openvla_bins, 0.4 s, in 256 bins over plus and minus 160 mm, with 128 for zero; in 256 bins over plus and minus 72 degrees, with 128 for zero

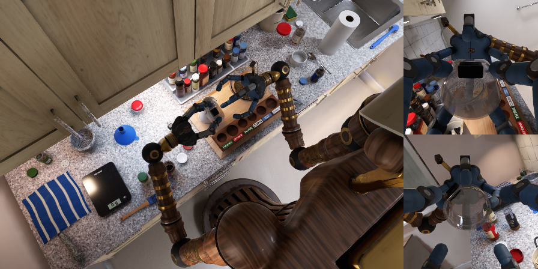R 111 -136 1122, -83 52 -21, -19 10 98, 110, tips 0 -65 179, 65 0 179, 0 65 179, -65 0 179. L 38 -81 1097, 80 -54 26, 55 50 -67, 76, tips 0 47 178, 47 0 178, 0 -49 179, -49 0 179. Base. Camera 1333, 3 -34 -94

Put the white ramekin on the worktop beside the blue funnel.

159 90 165 137 132 140 146 128 128 128 128 128 128 128 128 128 128 128 128 128 119 140 130 105 137 80 128 128 128 128 128 128 128 128 128 128 128 128 128 128 128
